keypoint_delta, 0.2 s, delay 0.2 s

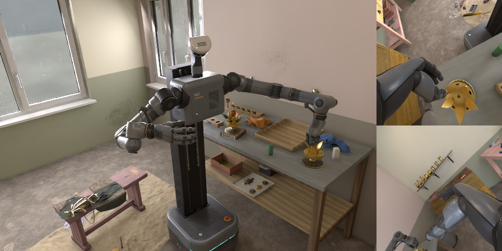R -37 477 1052, 92 6 39, 39 2 -92, 96, tips 17 -10 123, 28 100 125, 6 105 125, -18 104 121. L 633 755 1389, 26 91 32, 63 -41 66, 23, tips 17 -27 124, 25 -67 124, 6 -66 124, -13 -40 67. Base. Camera 933, -3 41 91, 100 7 0

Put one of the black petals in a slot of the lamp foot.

R501500500t500499499i500504498r500500500 L501500502497501497502498502t500500500i500500500m500500500r500500500 B500500564
